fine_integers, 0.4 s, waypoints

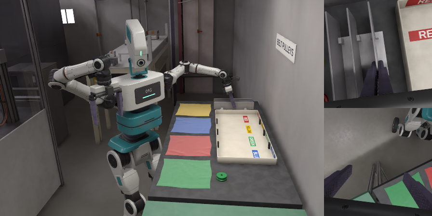R 314 -400 317, 0 0 -100, 0 100 0, 128. L 294 703 45, 25 19 -95, 60 -80 0, 4. Base. Camera 1429 -1098 844, -68 64 -36, 70 72 -5
31392,-39970,31720,11,31412,-10,12800,29434,70291,4482,-28524,-9605,-4502,373,0,0,0

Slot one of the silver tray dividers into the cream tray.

31374,-40017,31707,11,31410,-1,12800,29807,69822,7997,-28523,-9586,-4502,0,-19,4,-3
